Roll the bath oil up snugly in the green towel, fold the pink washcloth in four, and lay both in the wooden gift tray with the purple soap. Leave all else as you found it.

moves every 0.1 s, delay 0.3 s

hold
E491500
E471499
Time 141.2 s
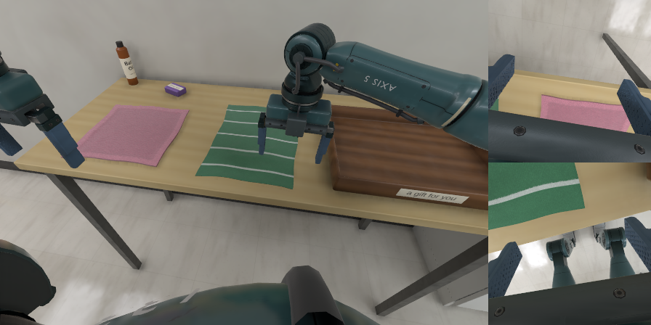C545 R525584339500600500597500477110e584539294 L421561314500600501403500523110e374509255 E513545

E451499
E445499
E460499
hold
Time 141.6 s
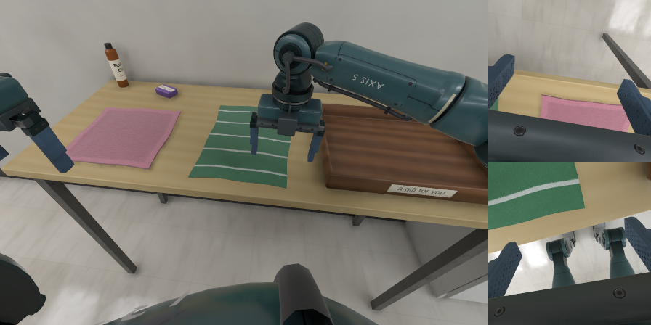C545 R518584341500600500599500483110e580539299 L416561309500600501401500517110e373509247 E510545

hold
hold
hold
hold
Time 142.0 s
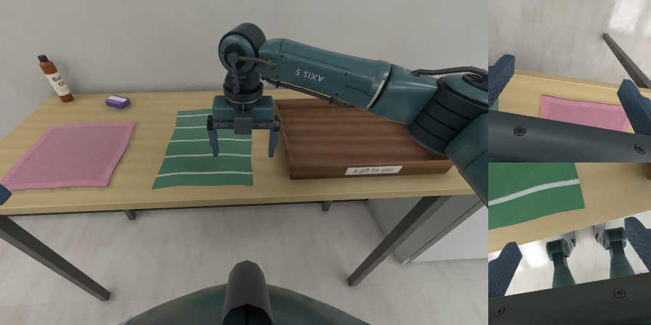C545 R499584342500600500600500499110e567539311 L404561294500600501400500500110e372509226 E500545

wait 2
B506504501
B515510503
B526518506
B535525508
B543530509
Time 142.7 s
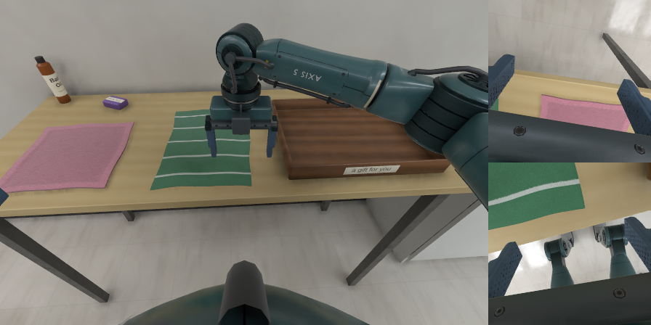C544 R499584342500600501600500500110e566540312 L403561294500600501400500500110e371509226 E500545

B547533510
B549534510
B548534510
B545531510
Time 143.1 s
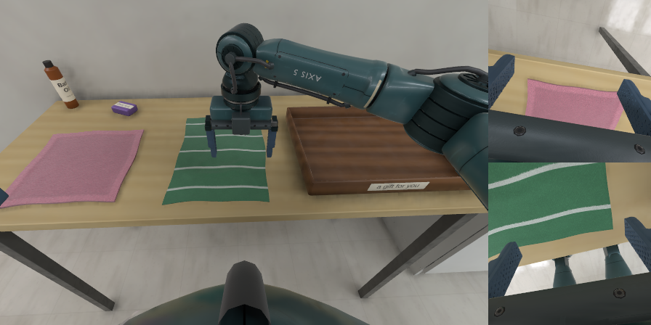C545 R499584342500600501600500500110e566539311 L404561294500600501400500500110e372509225 E500545

B539527509
B531522507
B522515504
B511508502
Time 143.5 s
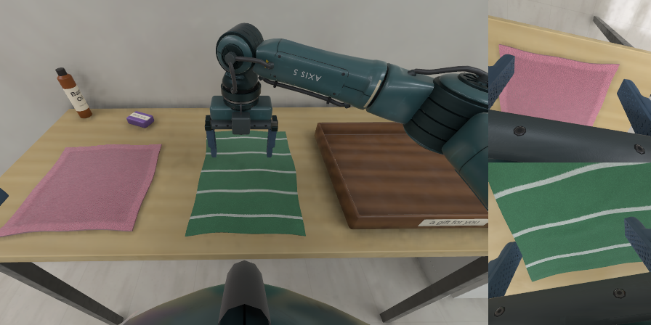C545 R499584342500600500600500500110e565539314 L404561294500600501400500500110e370509227 E500545

hold
hold
hold
hold
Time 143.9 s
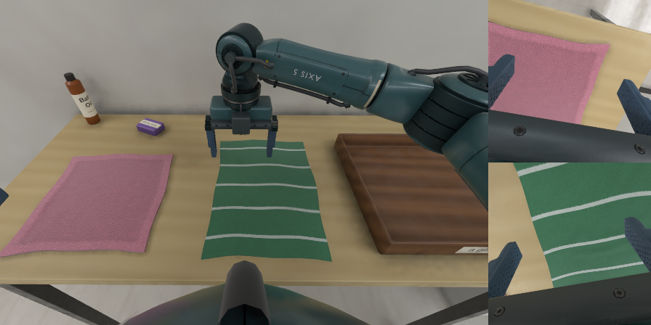C545 R499585342500600500600500500110e567539311 L404562293500600500400500500110e372509225 E500545

hold
hold
hold
L499500501
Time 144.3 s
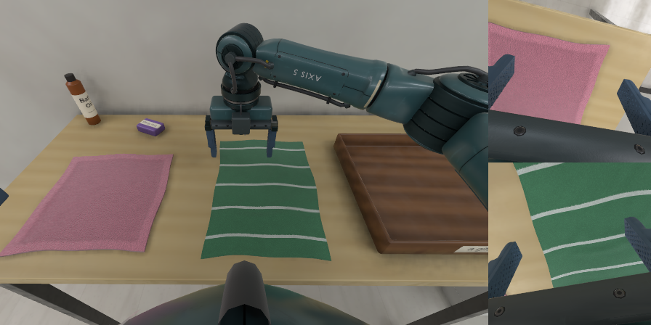C545 R499584342500600500600500500110e566539311 L404561294500600501400500500110e372509225 E500545

L498500503502501501500
L496501506503502502500
L493501509505502502500
L491501512506503503500
L489501515508504504500
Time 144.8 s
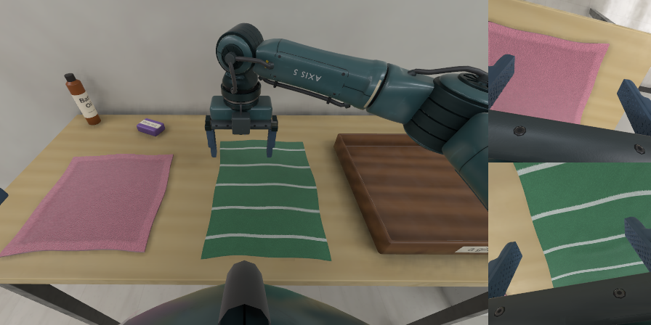C545 R499584342500600500600500500110e566539311 L403561294500600501400500500110e372509225 E500545

L487500518509505505500
L484499521511506506500
L482498523512507508500
L480496526513508509500
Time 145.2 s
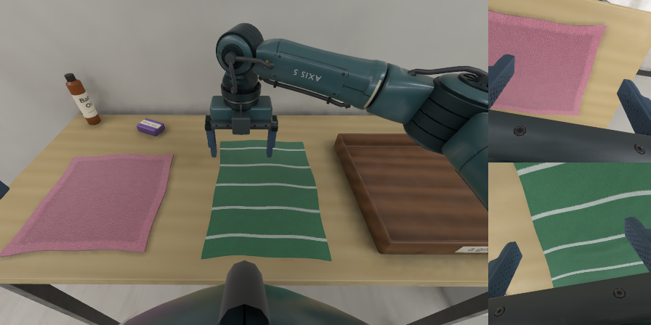C545 R499584342500600500600500500110e567539311 L400562299495599511400495504110e371510225 E500545

L479494528514509511500
L478492529514510513500e497508499
L477488530515511515500e497510499
L476486531515512516500e497510499
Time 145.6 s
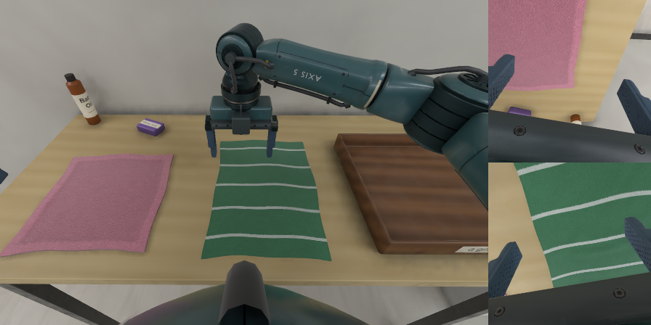C545 R499584342500600500600500500110e566539311 L392561309487595528402482513110e371512224 E500545

L477482531515513518500e497509499
L478479531515514521500e497509499
L479476531515515523500e498508500
L482473530515516525500e498509499
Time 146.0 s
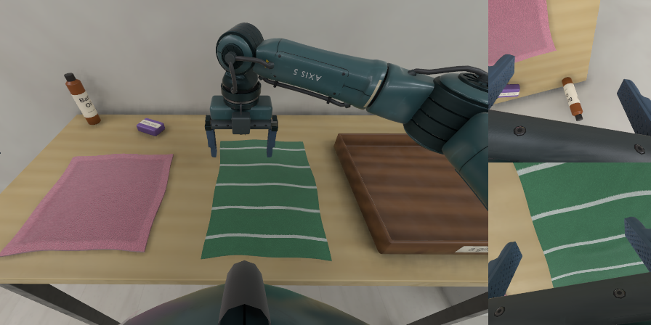C545 R499584342500600500600500500110e567539311 L382556321474582550411459521110e369516224 E500545

L485470529514516528500e497511500
L489468527513516531500e497511501
L494467525512517533500e497511501
L499467522512517535500e498511502
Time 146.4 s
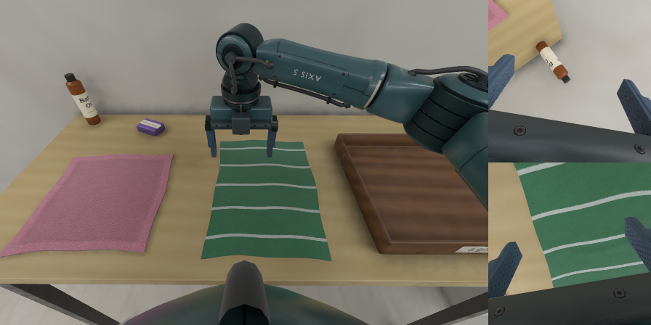C545 R499584342500600500600500500110e567539311 L373546335464558573436428526110e368520224 E500545

L505467520511516537500e497511501
L512469518510516539500e498511505
L517471515509515541500e498510504
L522476512508515543500e498512504
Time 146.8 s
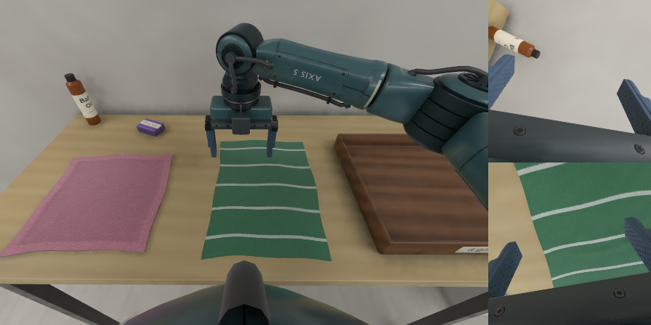C545 R499584342500600500600500500110e567539311 L370534344463530588477405523110e367525225 E500545

L528481511508514545500
L533487509507513546500
L535494507506513547500e498509506
L537500505506513547500e499509508
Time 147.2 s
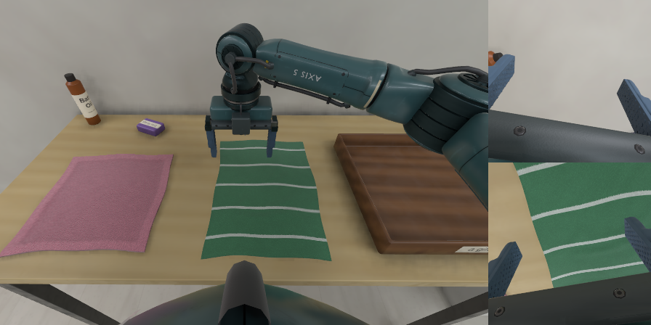C545 R499584342500600500600500500110e566539311 L377520352479496598546412506110e366530226 E500545

L538507504506512548500e498509508
L538515503506511549500e499508509
L536520502506510549500e498507509
L532528502505510549500e499506509
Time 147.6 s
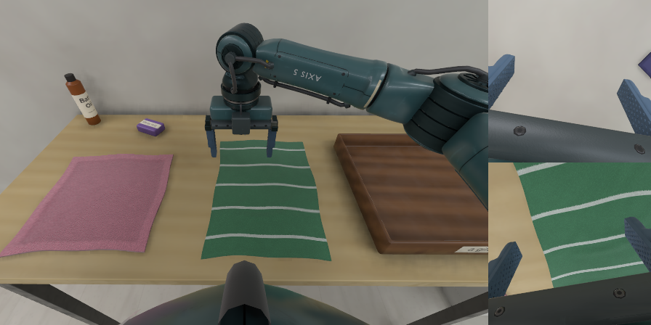C545 R499584342500600500600500500110e566539311 L389517355503482598588454489110e366533229 E500545

L528532502505510549500e500506510
L522536502504509549500
L518538501504509549500
L510540502504508548500
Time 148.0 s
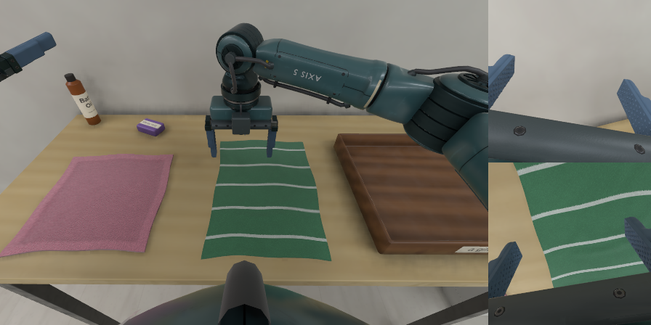C545 R499584342500600500600500500110e567539311 L407526356533489594590533472110e365536233 E500545

L504539502504508546500
L498538503503507545500
L493536503502507543500
L488533504502506542500e500502509
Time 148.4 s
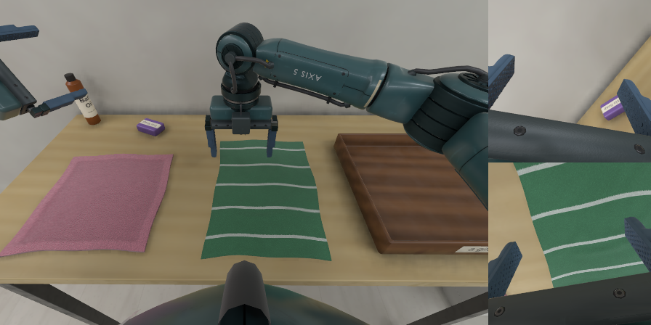C545 R499584342500600500600500500110e566539311 L414542357544513589542585467110e365538237 E500545

L483530505502505540500e500501509
L480525505501505538500e500501509
L478521504500504536500
L478515505500503534500
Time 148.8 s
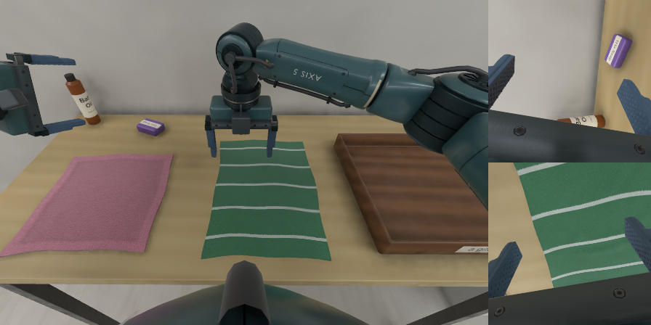C545 R499584342500600500600500500110e566539311 L412558359536537586479593469110e366540241 E500545

L477512505500503532500
L476508505500502530500
L478506504500502527500
L479503503500501525500
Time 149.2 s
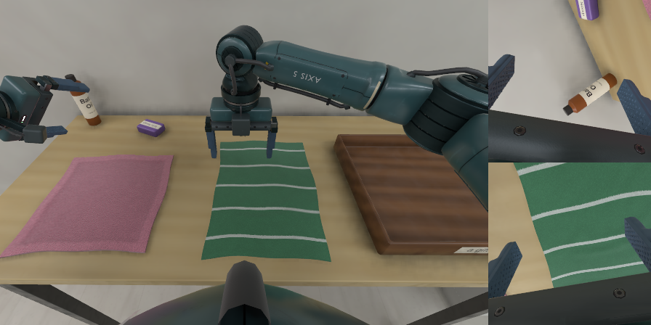C545 R499585342500600500600500500110e567540311 L404567361520550584436572472110e366541244 E500545

L481501503500501523500
L483499503500500520500
L485498503500500517500
L487497502500500514500
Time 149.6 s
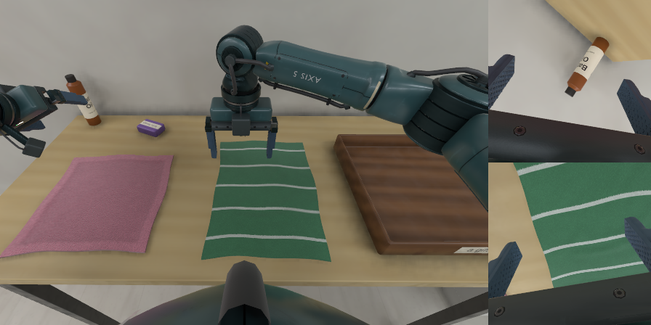C545 R499585342500600500600500500110e567540311 L393570363497554584410534475110e366542247 E500545

L490497502500500511500
L492497501500500508500
L495498501500500506500
L497499500e499495502
